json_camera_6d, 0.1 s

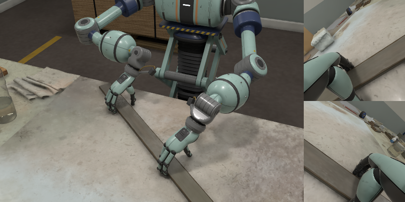R -114 22 1371, 3 81 59, -85 33 -41, 69, tips 15 4 124, 21 86 125, 4 89 125, -12 89 122. L 77 196 1127, 3 80 59, 86 -32 40, 96, tips 15 9 123, 21 -105 124, 4 -104 124, -12 -102 121. Camera 845, -4 -80 -60
{"right": {"position": [-0.114, 0.022, 1.371], "rotation": [0.524, 0.490, -0.697, -0.851, 0.333, -0.406], "gripper": 0.069, "thumb": [0.015, 0.004, 0.124], "index": [0.021, 0.086, 0.125], "middle": [0.004, 0.089, 0.125], "ring": [-0.012, 0.089, 0.122]}, "left": {"position": [0.077, 0.196, 1.127], "rotation": [-0.514, -0.499, 0.697, 0.857, -0.323, 0.401], "gripper": 0.096, "thumb": [0.015, 0.009, 0.123], "index": [0.021, -0.105, 0.124], "middle": [0.004, -0.104, 0.124], "ring": [-0.012, -0.102, 0.121]}}

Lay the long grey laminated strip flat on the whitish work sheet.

{"right": {"position": [-0.113, 0.022, 1.372], "rotation": [0.512, 0.492, -0.705, -0.858, 0.334, -0.390], "gripper": 0.051, "thumb": [0.015, 0.015, 0.124], "index": [0.021, 0.081, 0.125], "middle": [0.004, 0.078, 0.125], "ring": [-0.012, 0.079, 0.122]}, "left": {"position": [0.074, 0.197, 1.126], "rotation": [-0.491, -0.507, 0.708, 0.870, -0.321, 0.373], "gripper": 0.083, "thumb": [0.015, -0.003, 0.124], "index": [0.021, -0.106, 0.124], "middle": [0.004, -0.091, 0.125], "ring": [-0.012, -0.103, 0.121]}}
